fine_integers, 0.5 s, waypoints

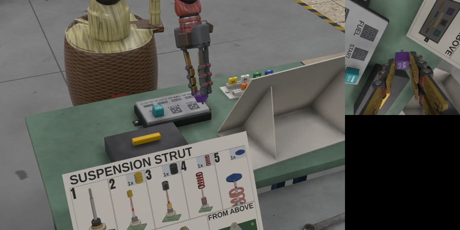R 658 180 958, 43 5 -90, 68 64 36, 27. Camera 1929 -206 1745, -81 19 -55, 23 97 0
65847,17967,95779,11452,24960,3259,2675

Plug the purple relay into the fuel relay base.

60818,18548,95519,17429,21402,-3380,11
